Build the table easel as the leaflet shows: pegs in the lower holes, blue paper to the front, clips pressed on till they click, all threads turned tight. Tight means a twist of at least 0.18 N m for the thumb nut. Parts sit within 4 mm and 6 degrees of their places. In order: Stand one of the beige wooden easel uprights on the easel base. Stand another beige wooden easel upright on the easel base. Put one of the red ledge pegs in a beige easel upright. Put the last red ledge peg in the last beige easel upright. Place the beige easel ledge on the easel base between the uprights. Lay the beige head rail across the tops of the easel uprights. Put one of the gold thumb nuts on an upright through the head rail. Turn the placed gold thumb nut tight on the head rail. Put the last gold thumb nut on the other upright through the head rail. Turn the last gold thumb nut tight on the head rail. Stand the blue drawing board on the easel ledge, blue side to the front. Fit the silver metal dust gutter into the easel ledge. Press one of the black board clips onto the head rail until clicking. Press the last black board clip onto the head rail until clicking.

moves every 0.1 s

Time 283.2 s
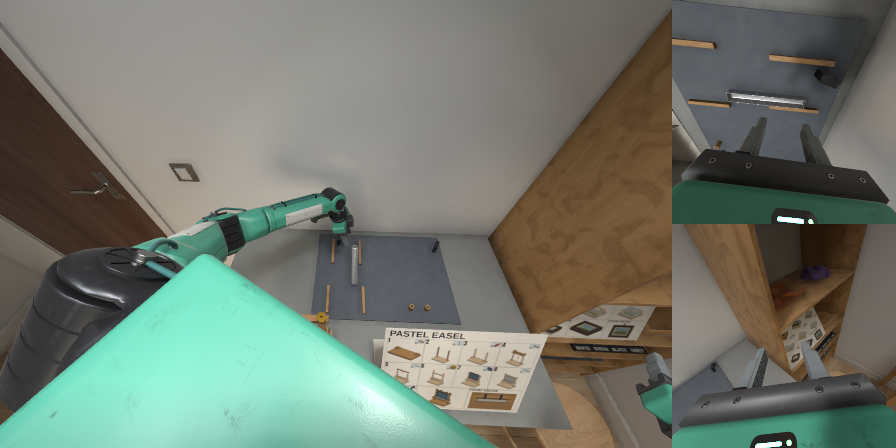C550 R649624269564538567572500431050e642566151 L514699395528596495513501599050e428620341 E532550

R500511500e500515501 L500511500e502512501
R499519499e500522500 L499519499e502520500
R499524499e500526500 L499524499e503523499
R499524499e500527501 L499525499e504523499
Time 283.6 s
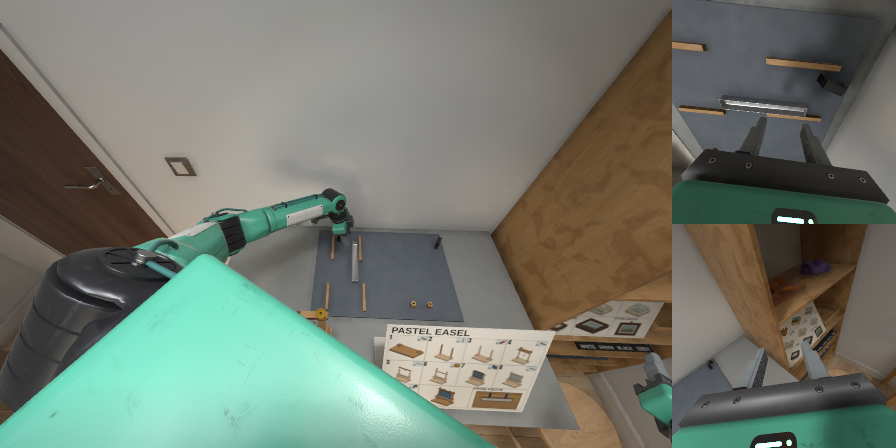C550 R649625269564538567572500431050e642567152 L514700395528596495513501599050e429621341 E532550

R499522499e500525501 L499522499e503521500
R499520499e500523500 L499519499e502520501
R499515499e500519500 L499515500e500519501
R498507499e500512500 L499507500e500514502
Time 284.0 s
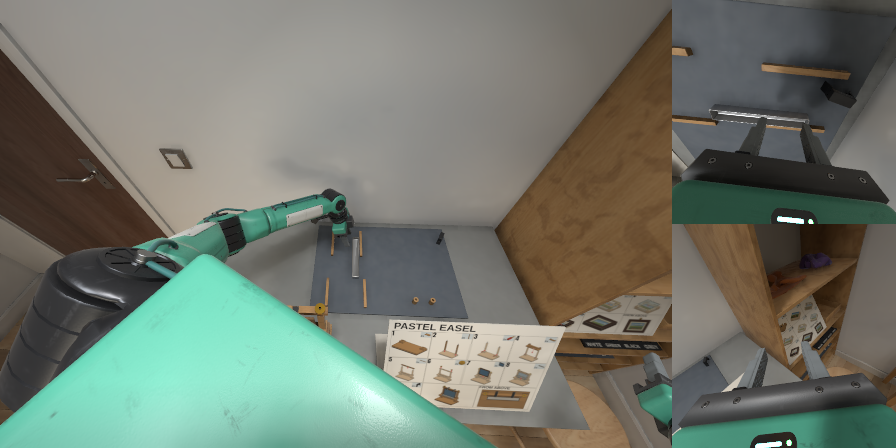C550 R649625269564538567572500431050e642567152 L513700395528596495513501599050e429620341 E532550

hold
hold
hold
hold
L501500500500500498500
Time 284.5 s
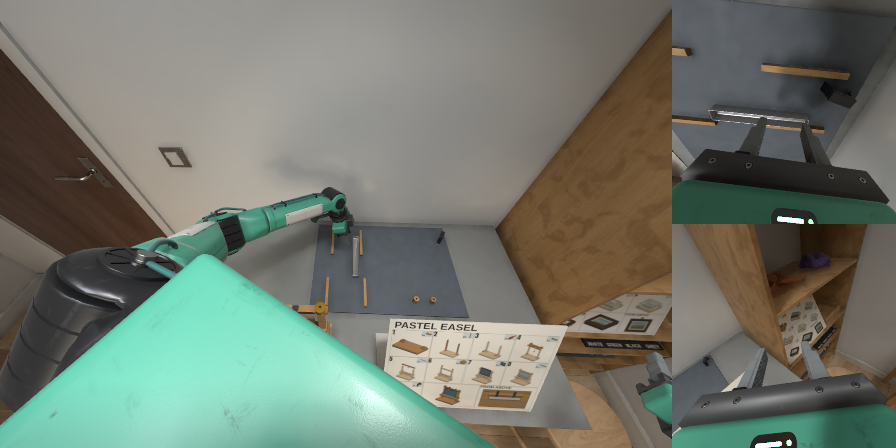C550 R649624269564538567572500431050e642567152 L514699395528596495513501599050e428620341 E532550

L503499502499499495500
R499499499 L504498506499498492500
L504497510498498488500
L506497513498497485500
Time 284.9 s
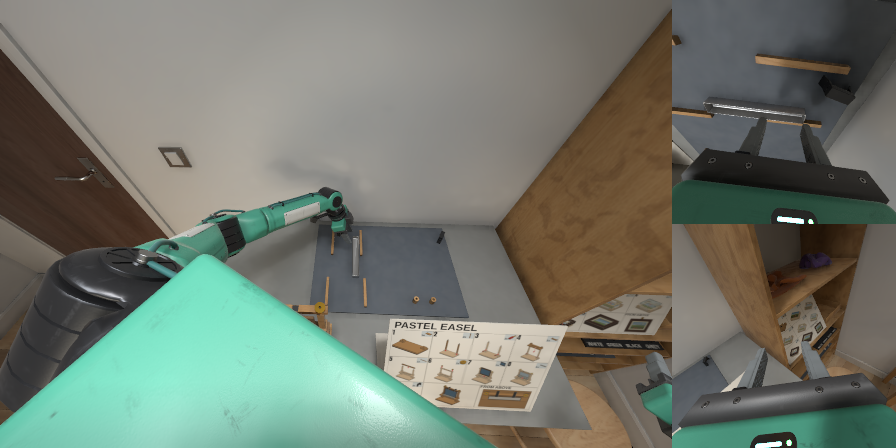C550 R649624269564538567572500431050e642566152 L515699398539592494511502599050e428622340 E532550

L507497515499497483500
L506499515500496484500
L504501514501496486500
L504501510501497490500
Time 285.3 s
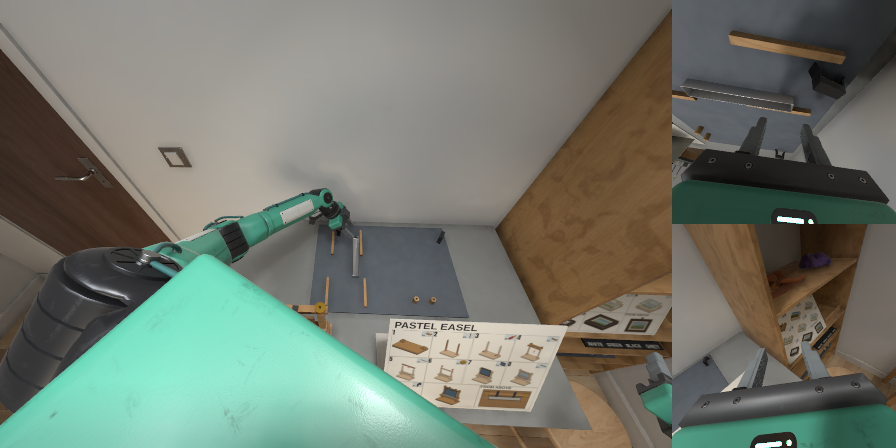C550 R649624269564538567572500431050e642566151 L518698404559580496506500600050e430625337 E532550

L503500505501499494500
L502500501500500497500
hold
hold
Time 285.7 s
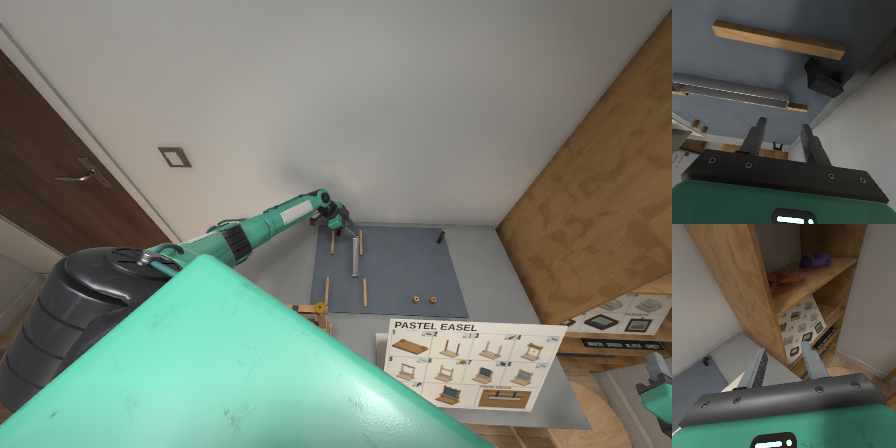C550 R649624269564538567572500431050e642566151 L519699406564577497505500600050e431626337 E532550

hold
L499502499500500500478
L501505500
L503509500
L505513500500500499500
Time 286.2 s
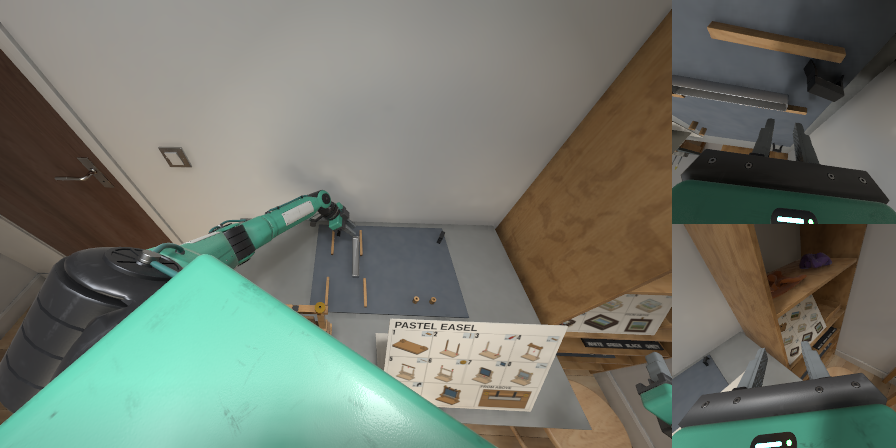C550 R649624269564538567572500431050e642567151 L520701406564577497505500600028e434627337 E532550

L506516500
L506516500
L505513499
L503511499
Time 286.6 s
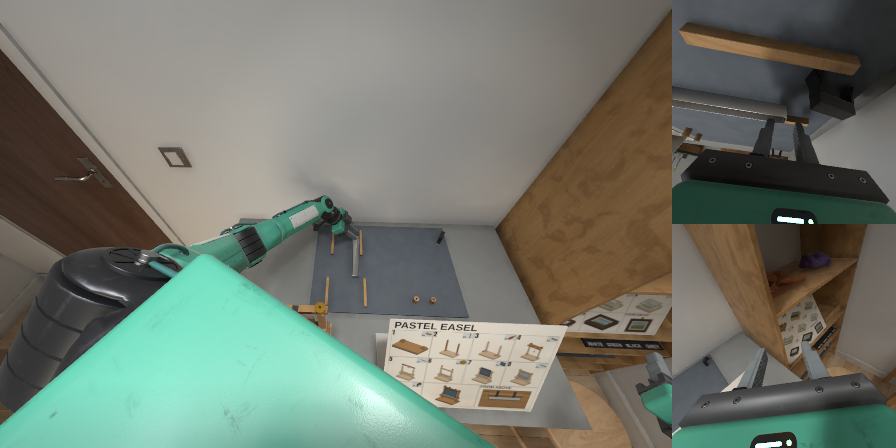C550 R649624269564538567572500431050e642567151 L523708406564576497505500600028e441628336 E532550

L502507499
L501504499
hold
hold
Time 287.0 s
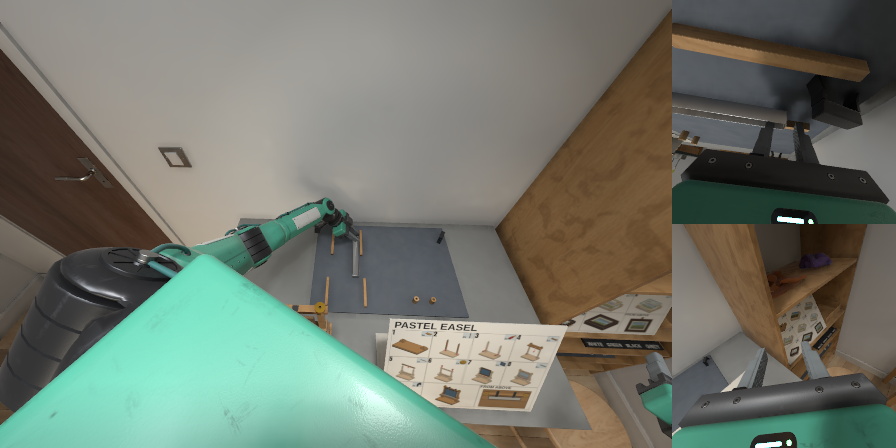C550 R649624269564538567572500431050e642566152 L524710406565576497505500600028e443629336 E532550

hold
L499500500500500500472
hold
hold
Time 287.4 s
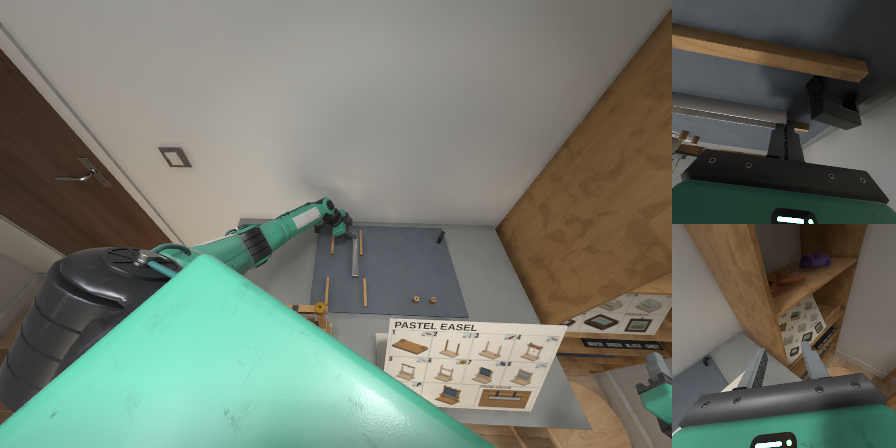C550 R649624269564538567572500431050e642567152 L524710406565576497505500600003e444629336 E532550

hold
hold
L499497499
L499493499
L496486501500499500500
